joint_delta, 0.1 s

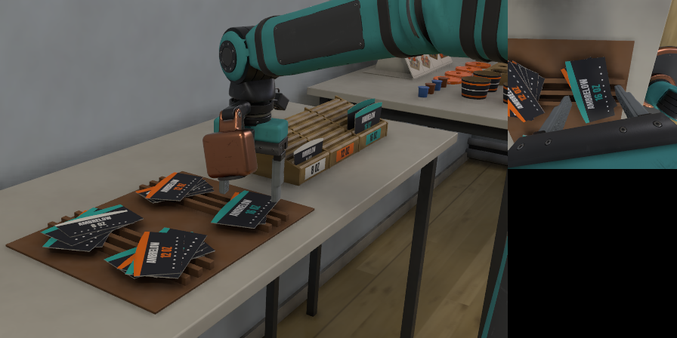R joints 26 -9 115 0 73 -126, 503 -214 46, 0 -1 -100, -98 -18 0, 80. Camera 16 602 430, 48 -81 -34, -86 -51 2

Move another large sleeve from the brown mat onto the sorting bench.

R494500508505493504500
